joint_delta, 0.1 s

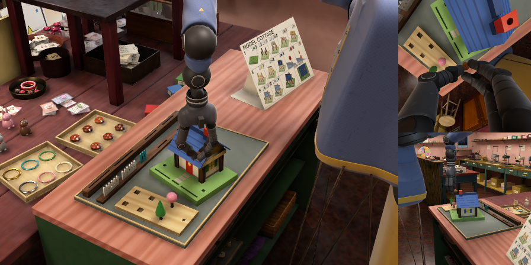R joints 106 1 -110 120 -66 5 -8, 501 152 195, -1 -2 -100, -83 -56 2, 0, tips 0 -12 176, 15 15 178, -15 3 175. Torso joints 831. Camera 95 1303 1107, 27 -78 -57, -94 -33 0

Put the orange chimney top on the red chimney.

R536547515541488540495500t500509496i500488495m500499500
